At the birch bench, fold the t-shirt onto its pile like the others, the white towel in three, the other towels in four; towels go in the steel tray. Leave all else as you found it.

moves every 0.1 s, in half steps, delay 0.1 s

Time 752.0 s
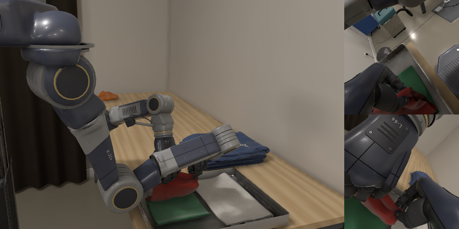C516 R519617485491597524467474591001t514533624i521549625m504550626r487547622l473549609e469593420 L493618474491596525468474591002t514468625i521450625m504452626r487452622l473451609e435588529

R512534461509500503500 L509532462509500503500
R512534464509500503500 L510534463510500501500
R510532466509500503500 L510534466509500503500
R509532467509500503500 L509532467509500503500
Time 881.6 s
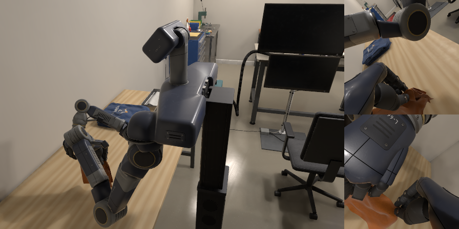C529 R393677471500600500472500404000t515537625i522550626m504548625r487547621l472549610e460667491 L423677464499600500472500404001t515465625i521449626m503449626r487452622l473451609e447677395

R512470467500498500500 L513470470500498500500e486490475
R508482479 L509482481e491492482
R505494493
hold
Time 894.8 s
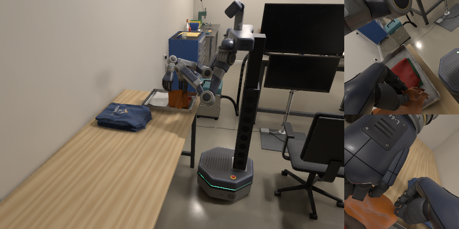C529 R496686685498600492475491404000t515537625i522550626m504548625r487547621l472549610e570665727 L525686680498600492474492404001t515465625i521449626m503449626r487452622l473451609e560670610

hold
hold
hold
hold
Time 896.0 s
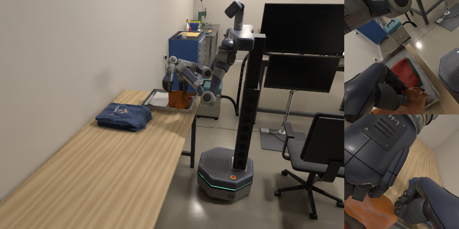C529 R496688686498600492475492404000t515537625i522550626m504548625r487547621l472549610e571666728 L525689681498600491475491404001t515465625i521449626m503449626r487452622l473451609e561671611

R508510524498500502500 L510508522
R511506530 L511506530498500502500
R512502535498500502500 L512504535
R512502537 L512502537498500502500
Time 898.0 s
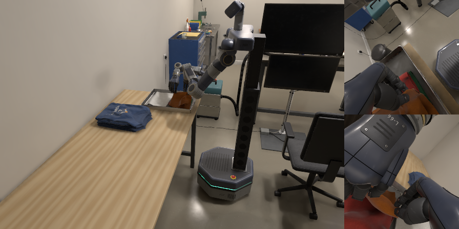C529 R506708725491594467476465409000t515537625i522550626m504548625r487547621l472549610e585678744 L535709719491594466476465409001t515465625i521449626m503449625r487452622l473451609e542667639

R508526524491500503500 L508528524493500503500
R509524522491500503500 L509526522493500503500
R509526522493500503500 L509526520493500503500
R507524519494500501500 L507524519493500503500
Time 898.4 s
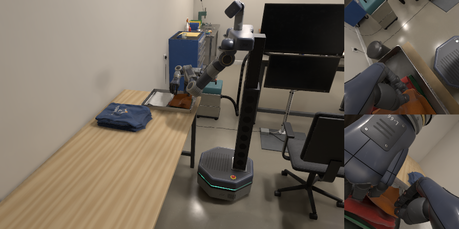C529 R508715730489591461477459412000t515537625i522550626m504548625r487547621l472549610e585678746 L537716724490591461477459412001t515465625i521449626m503449625r487452622l473451609e541667646

R504514511 L506514511
hold
R502498498
hold
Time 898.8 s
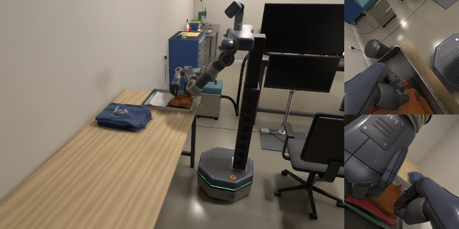C529 R508716732489591459477458412000t515537625i522550626m504548625r487547621l472549610e585678747 L537717726489591459477458412001t515465625i521449626m503449625r487452622l473451609e540667648

hold
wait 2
R500498498 L500500498
hold
hold
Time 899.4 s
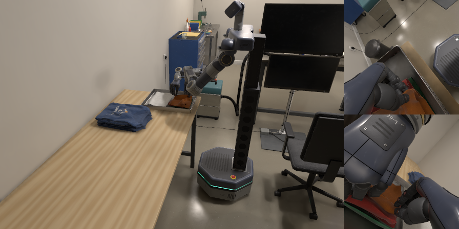C529 R508716731489591459477458412000t515537625i522550626m504548625r487547621l472549610e585678747 L537718725489591459477458412001t515465625i521449626m503449625r487452622l473451609e540667648

hold
R503500505 L503498505
R505502509500500502500 L507500509
R506502511 L506500511
R506502511 L504500511
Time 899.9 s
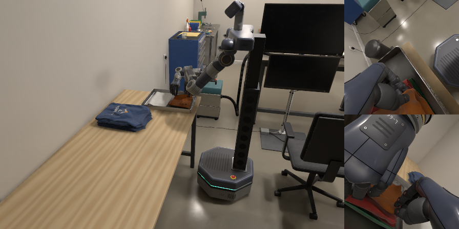C529 R508717733489591459477458412000t515537625i522550626m504548625r487547621l472549610e585678747 L538718727489591459477458412001t515465625i521449626m503449625r487452622l473451609e540666650

L503500507
hold
L502498500500500500500
hold
Li499507497
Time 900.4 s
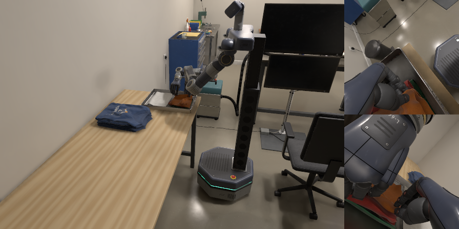C529 R508717734489591459477458412000t515537625i522550626m504548625r487547621l472549610e585678747 L538718728489591459477458412001t515465625i521449626m503449625r487452622l473451609e540666651

R502498500t500508497i499497499m500502500r500504501l500504500 Lt500490497i500502499m501499499r500497500l499496501
R504498501t500499498i499507500m500510500r500511501l499509500 L502498500t500500498i500492500m501491500r500486501l498490501
R504498501t500493499i499513500m500513500r500513500l500515500 L504496501t500506499i500485501m501486501r500485500l499484500
R502498500t500491500i499514499m500514500r501509500l500514500 L504496501t500509499i500485499m500487500r501490499l500485499
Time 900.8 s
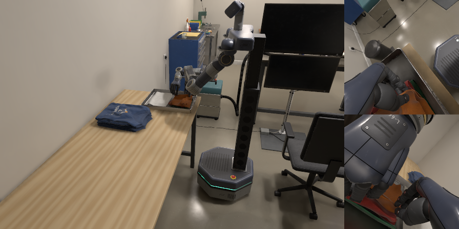C529 R509717734489591459477458412004t515537623i521555625m504556625r487556622l471558610e585678747 L538718728489591459477457412008t515465624i521444626m504441625r487441623l471442610e540666651

R502496502r501508500l501508500 L502496500t500509500i500488499r501492499
R504496503500500498500i500504500m500504500r500506500l501504500 L502496502t500504500i500495499l501495500
Li500499500
R502496500 L502498500t500499500
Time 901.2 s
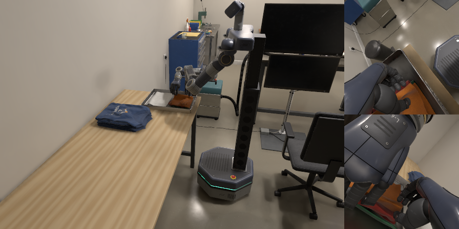C529 R509716735490591459477458412020t515529624i521565625m504565625r487564622l473567610e585678748 L538717729489591459477458412026t515474624i521433625m504433625r488433622l472432610e540666651

Lt500499500
hold
hold
R503494507502500500500 L505494507502500498500
R506488513504500499500 L506488513507500497500
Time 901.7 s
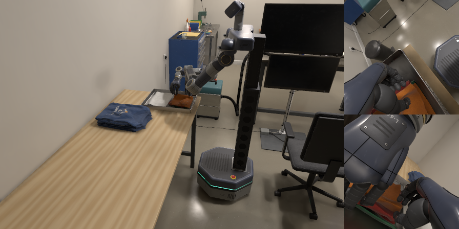C529 R509716735490591460477458412021t515529624i521564625m504565625r487565622l473567610e585678748 L538716730490591460477458412024t515473624i521433625m504433625r488433622l473431610e540666652

R508486515507500497500 L506486515509500497500
R506484513509500497500 L506484513509500497500
R505478509512500498500 L505478509511500498500
R504474503515500496500 L502472502515500496500
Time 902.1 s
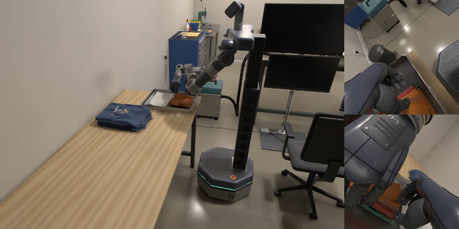C529 R510712739491594466476465410021t515529624i521564625m504565625r487565622l473567610e585678748 L539713733491594466476465410024t515473624i521433625m504433625r488433622l473431610e540666652

R501468496517500495500 L501468496519500495500
R499464492521500495500 L499462492521500495500e506508464
R500460490523498494500e484492487 L500460490521500493500e508508463
R500462490521498493500 L500462490521500493500e512510465
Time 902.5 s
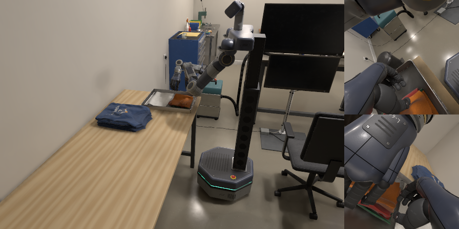C529 R510705738495598481475480405021t515529624i521564625m504565625r487565622l473567610e583677747 L539705732495598481475480405024t515473624i521433625m504433625r488433622l473431610e542668644

R499476492513500496500 L499476494
L500492498504500499500
R502498500
hold
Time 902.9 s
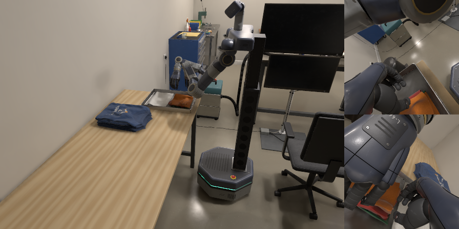C529 R510702738497599486475486404021t515529624i521564625m504565625r487565622l473567610e582677746 L539702732497599487475487404024t515473624i521433625m504433625r488433622l473431610e543669641

R502496500500502500500t500496500i500504500m500504500r500504500l500505500 L503498496500498500500t500505500i500496500m500496500r500496500l500495500
R503486505502512500500t500490500i500510500m500510500r500510500l500510500 L496486475502488500500t500508500i500492500m500492500r500492500l500492500
R505474509504522499500t500491500 L492474454506480499500i500493500
R506468511507526497500 L489468445508476499500
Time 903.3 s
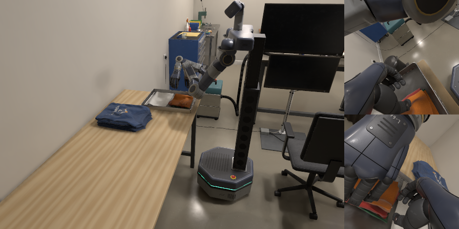C529 R510699739496599488467487407036t515521624i521572625m504573625r487573622l473575610e583677745 L538700727498599489483489402037t515479624i521427625m504427625r488426622l473425610e546671637

R506468511507526497500 L487468445508474499500
R504470511505528497500 L485470447508474499500
R504472511505528497500 L484472449508474499500
R509478510504530499500 L484478453504472501500
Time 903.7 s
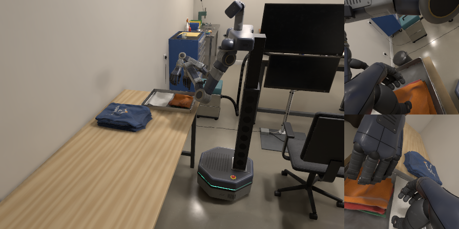C529 R511693742497600493448492415040t515519624i521574625m504575625r487575622l473577610e585678744 L534693716500600496502496400040t515480624i521426625m504425625r488425622l473424610e557676628

R511482508504532499500 L483482457502470500500
R511486506503534496500 L481486458500470500500
R512488504503534496500 L481488458500470500500e527508486
R511488506503532496500 L479488458500470502500
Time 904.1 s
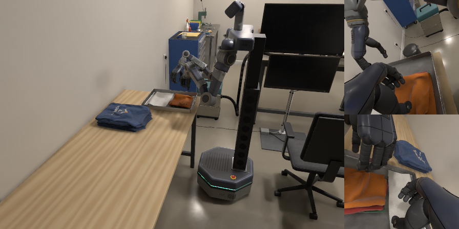C529 R513690743497600496428496431040t515519624i521574625m504575625r487575622l473577610e590681743 L530690706501600498525498403040t515480624i521426625m504425625r488425622l473424610e565679625

R511488506502532498500 L478488460502470502500
R513488506502534498500 L478488460502470500500
R513488506503534496500 L481488458500470500500
R512486504503532496500 L481488458500470502500
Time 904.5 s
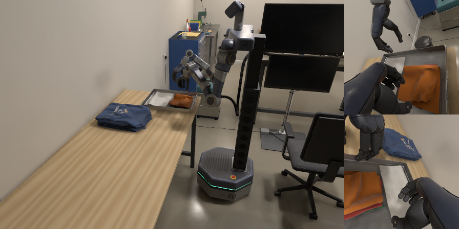C529 R515687745499600499413498452040t515519624i521574625m504575625r487575622l473577610e594682742 L525687697501600499547499412040t515480624i521426625m504425625r488425622l473424610e573681625

R512488504502530498500 L482488462502472502500
R508492503502518498500 L490492478500482500500
R504498503500506500500
L500500500
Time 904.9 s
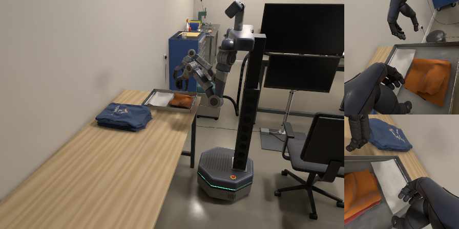C529 R516686746500600500406500465040t515519624i521574625m504575625r487575622l473577610e596683741 L522686692500600499559499419040t515480624i521426625m504425625r488425622l473424610e576682625

R502500500500500500500
hold
L504502503500498500500t500504500i500496500m500496500r500496500l500496500
L500518514502490500500t500512500i500488500m500488500r500488500l500487500
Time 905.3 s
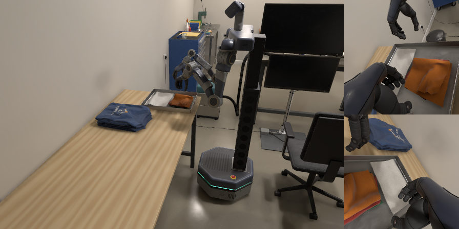C529 R516686746500600500406500465040t515519624i521574625m504575625r487575622l473577610e596683741 L522686692500600499559499419041t515481624i521425625m504425625r488424622l473423610e576682626

L493536527502482502500t500517500i500484500m500484500r500486500l500484498
L492544533500476502500r500487500
L494544534500476500500
L494544534502476500500i500498500r500497500
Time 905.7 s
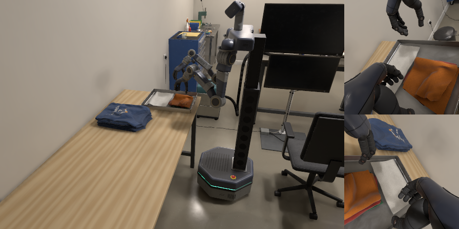C529 R516686746500600500406500465040t515519624i521574625m504575625r487575622l473577610e596683741 L520695699500600500571500430073t515497624i521410625m504409625r488409622l473409608e582685632

L493544531502476502500
L493544527500478502500
L496540524500482502500
L497538520502486502500
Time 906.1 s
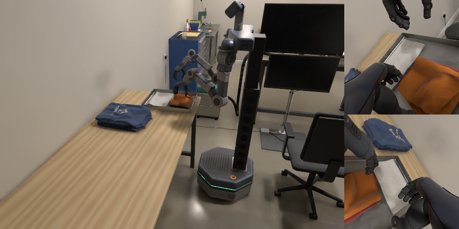C529 R516686746500600500406500465040t515519624i521574625m504575625r487575622l473577610e596683741 L518705705500600500582500442074t515498624i521409625m504409625r488408622l473409608e586686636

L498536514502492500500
L500534510500494500500
L500532510500494502500
L500532510500494502500
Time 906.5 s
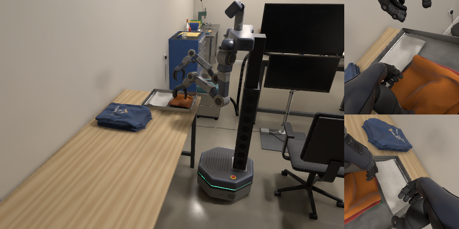C529 R516686746500600500406500465040t515519624i521574625m504575625r487575622l473577610e596683741 L517712708499600500585501447074t515498624i521409625m504409625r488408622l473408608e590686639

L501530508500496500500
L501518504
hold
hold
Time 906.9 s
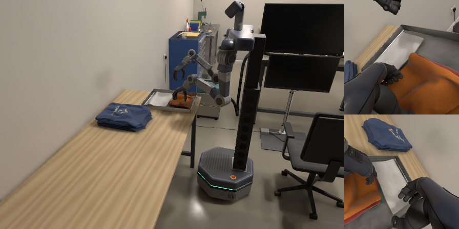C529 R516686746500600500406500465040t515519624i521574625m504575625r487575622l473577610e596683741 L517717709499600500586501449074t515498624i521409625m504409625r488408622l473408608e591686639

hold
L500506498
L500512498500498500500
L502514498
L502514498
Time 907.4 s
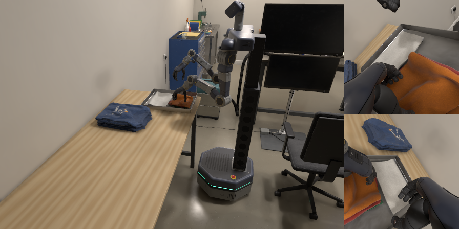C529 R516686746500600500406500465040t515519624i521574625m504575625r487575622l473577610e596683741 L517719709499600500586501450074t515498624i521409625m504409625r488408622l473408608e593686640

L502514498
L501514496
hold
L502502498
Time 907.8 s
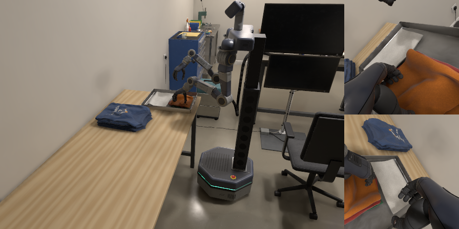C529 R516686746500600500406500465040t515519624i521574625m504575625r487575622l473577610e596683741 L517722709499600500586501450074t515498624i521409625m504409625r488408622l473408608e596686643

hold
hold
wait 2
L502500498
L502502498
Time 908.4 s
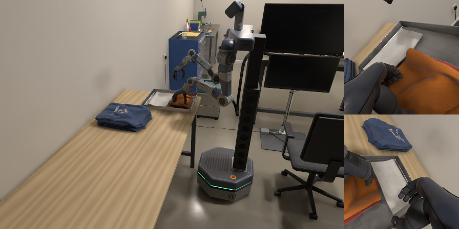C529 R516686746500600500406500465040t515519624i521574625m504575625r487575622l473577610e596683741 L517722709499600500586501450074t515498624i521409625m504409625r488408622l473408608e596686643

hold
L502500500
L502500500502500500500
hold
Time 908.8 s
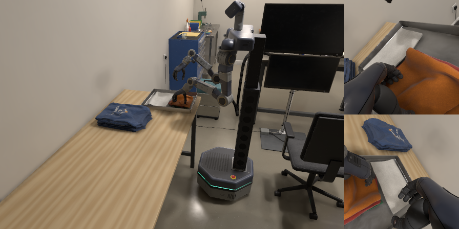C529 R516686746500600500406500465040t515519624i521574625m504575625r487575622l473577610e596683741 L517722709499600501586501450074t515498624i521409625m504409625r488408622l473408608e597686643

L502500498
L502502498
hold
hold
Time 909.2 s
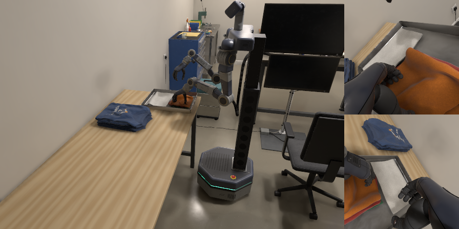C529 R516686746500600500406500465040t515519624i521574625m504575625r487575622l473577610e596683741 L517723709499600501586501450074t515498624i521409625m504409625r488408622l473408608e598686644

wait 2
Lm500499500
L504500499t500508500i500491500m500491500r500491500l500493497
L507502497t500511500m500488500r500490500
L507502497r500490500l500493497
L507502497i500496500l499494497
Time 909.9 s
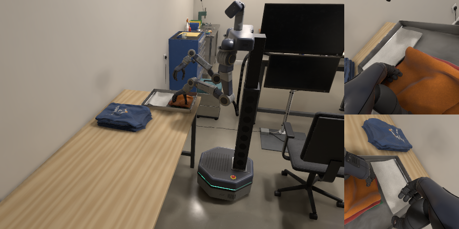C529 R516686746500600500406500465040t515519624i521574625m504575625r487575622l473577610e596683741 L518723708499600501586501450094t515508624i521400625m504398625r488398622l473402606e600686646

L507502495m500499500
L509502495t500501500
L509502497
L507502495
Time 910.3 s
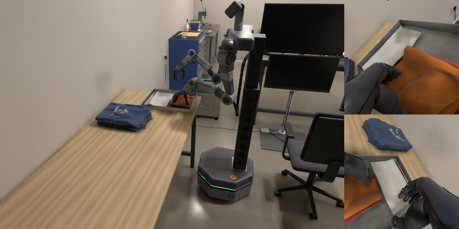C529 R516686746500600500406500465040t515519624i521574625m504575625r487575622l473577610e596683741 L519724708499600501586501450096t515509624i521397625m504397625r487396622l472399604e604685649

L505500495
L505500497
hold
hold
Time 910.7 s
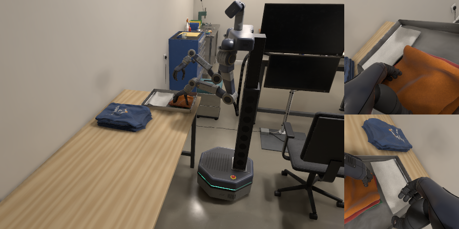C529 R516686746500600500406500465040t515519624i521574625m504575625r487575622l473577610e596683741 L519724707499600501586501450096t515509624i521397625m504397625r487396622l472399604e606685650

L502502498
Lt501500500
hold
L502500500
hold
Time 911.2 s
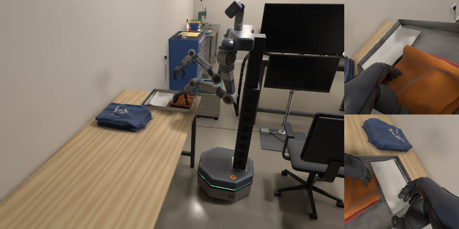C529 R516686746500600500406500465040t515519624i521574625m504575625r487575622l473577610e596683741 L520724707499600501586501450096t515509624i521397625m504397625r487396622l472399604e606685650

hold
L502500498t501504499i500497499m500497500r500497499l499496498
L505500497
L507500497t500505499
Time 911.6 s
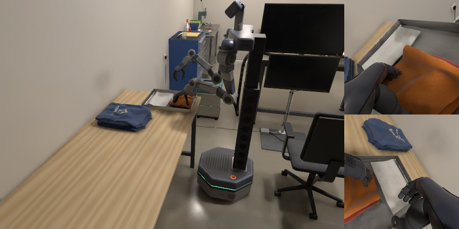C529 R516686746500600500406500465040t515519624i521574625m504575625r487575622l473577610e596683741 L520724707500600501586501450096t516512623i521395625m504395625r487394621l472397603e607685650

L507500497t500503499r500499500l500499499
hold
L504500499
Ll500500501
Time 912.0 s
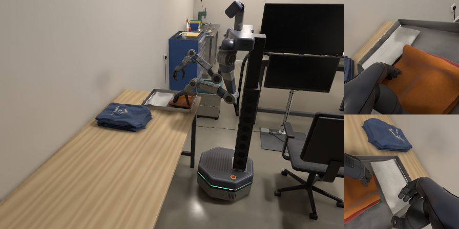C529 R516686746500600500406500465040t515519624i521574625m504575625r487575622l473577610e596683741 L521724707499600501586501450096t515514622i521394624m504394625r487393621l472396602e608684651

Lt500499500l501501501
Ll500500501
hold
Lt500499501
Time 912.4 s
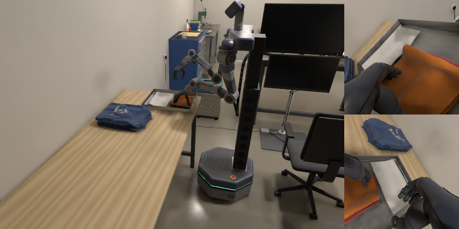C529 R516686746500600500406500465040t515519624i521574625m504575625r487575622l473577610e596683741 L521724707499600501586501450096t515514622i521394624m504394625r487393621l472397603e608684651

Lt500498501
L500498500
L500486500
L502476498t500498500
